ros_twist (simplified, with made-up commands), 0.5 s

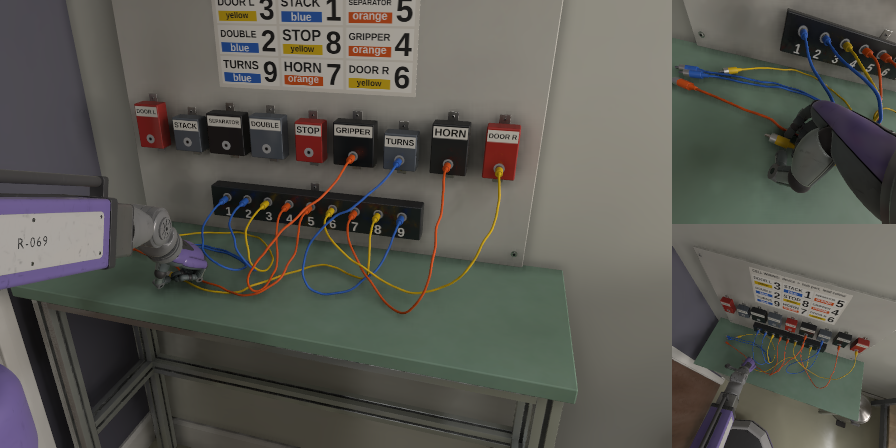R 601 261 800, -3 38 -92, 100 -7 -6, 7, tips 18 30 104, 18 66 106, 6 36 87, -9 31 78, -18 32 70. Base. Camera -23 -525 1367, 76 49 -42, 53 -85 -1

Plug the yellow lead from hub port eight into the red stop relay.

twist: {linear: {x: -0.005, y: 0.000, z: -0.013}, angular: {x: 0.00, y: 0.01, z: 0.00}}
gripper: {position: 0.007}
thumb: {thumb_x: 0.000, thumb_y: 0.000, thumb_z: 0.000}
index: {index_x: 0.000, index_y: 0.000, index_z: 0.000}
middle: {middle_x: 0.000, middle_y: 0.000, middle_z: 0.000}
ring: {ring_x: 0.000, ring_y: 0.000, ring_z: 0.000}
little: {little_x: 0.000, little_y: 0.000, little_z: 0.000}
cmd_vel: {linear: {x: 0.000, y: 0.000}, angular: {z: 0.000}}
